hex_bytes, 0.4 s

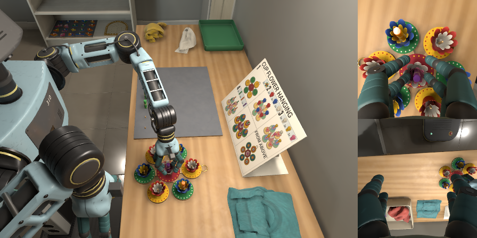R -142 519 181, 0 100 0, -2 0 100, 112, tips 19 -66 131, 19 66 131, -19 66 131, -19 -66 131. L -14 810 447, 8 94 -33, -96 -1 -26, 25, tips 19 21 131, 19 -20 131, -19 -20 131, -19 20 131. Base. Camera 881, 2 76 65, 100 -3 0

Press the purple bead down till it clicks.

8008008008008008000008008008008008008008008008008008008008408B472181587A808C7A800800800800800800800800800800800800800800800
